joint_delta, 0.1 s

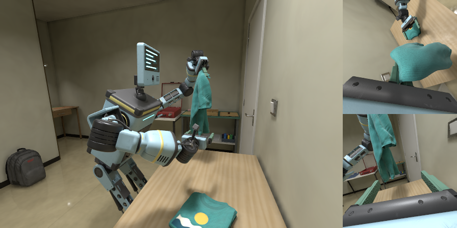R joints 138 57 -126 105 34 44 55, 525 -138 1074, 15 99 5, 99 -15 0, 110. L joints 145 28 -57 75 107 -93 -85, 519 96 1368, 35 -63 -70, -40 57 -72, 5. Torso joints 390. Base. Camera 630 -934 1346, -31 93 -20, 95 31 -2

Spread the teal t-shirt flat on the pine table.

R501500500501500499501500 L555455498390503461463495 B500500500
